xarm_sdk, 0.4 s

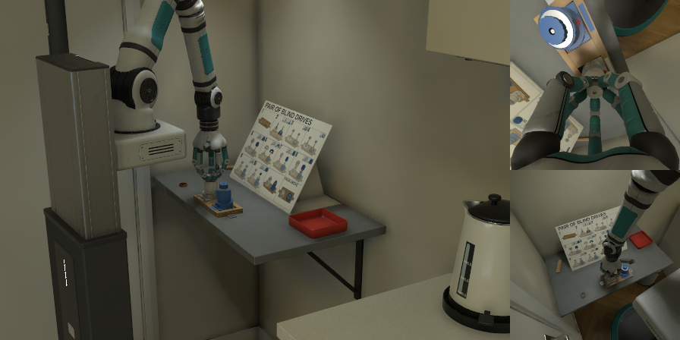R 382 149 93, 0 0 -100, -2 100 0, 26, tips 0 -21 147, 20 -7 147, 12 17 147, -13 17 147, -21 -7 146. Base. Camera -678 -1673 792, 53 79 -31, 83 -56 -1
arm.set_servo_cartesian([381.8, 149.1, 93.4, -179.7, -0.1, -179.1])
arm.set_gripper_position(140)
arm.move_thumb(0.0, -20.7, 146.7)
arm.move_index(20.1, -6.8, 146.7)
arm.move_middle(12.2, 17.2, 146.8)
arm.move_ring(-12.5, 17.1, 146.6)
arm.move_little(-20.7, -6.7, 146.2)
base.move(0.0, 0.0, 0.0)

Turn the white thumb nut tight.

arm.set_gripper_position(47)
arm.move_thumb(0.0, -14.7, 145.0)
arm.move_index(12.5, -4.0, 143.9)
arm.move_middle(7.0, 10.4, 144.2)
arm.move_ring(-8.6, 11.1, 144.2)
arm.move_little(-15.0, -4.9, 144.2)
base.move(0.1, 0.1, 0.0)
